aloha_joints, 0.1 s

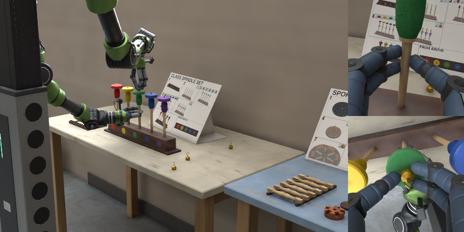R joints -31 34 67 28 -75 131, 593 144 264, -1 -4 -100, -18 -98 4, 13, tips 0 -15 144, 12 15 146, -12 14 145. L joints -4 -2 55 132 -48 -54, 587 141 146, 100 4 1, 4 -100 0, 6, tips 0 11 145, 12 -12 146, -12 -12 147. Torso joints 773. Base. Camera -946 -1530 740, 70 66 -26, 68 -73 0
[-0.071, -0.027, 0.960, 2.310, -0.840, -0.945, 0.05, 0.000, 0.011, 0.145, 0.012, -0.012, 0.146, -0.012, -0.012, 0.147, -0.546, 0.595, 1.161, 0.491, -1.311, 2.280, 0.10, 0.000, -0.015, 0.144, 0.012, 0.015, 0.146, -0.012, 0.014, 0.145, 0.773, 0.000, 0.000, 0.000]

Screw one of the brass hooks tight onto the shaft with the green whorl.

[0.065, 0.013, 0.916, 2.024, -1.048, -0.776, 0.00, 0.000, -0.001, 0.140, 0.012, -0.003, 0.143, -0.012, -0.001, 0.142, -0.520, 0.720, 0.941, 0.660, -1.597, 1.684, 0.10, 0.000, -0.015, 0.144, 0.012, 0.014, 0.146, -0.012, 0.014, 0.145, 0.773, 0.000, 0.000, 0.000]
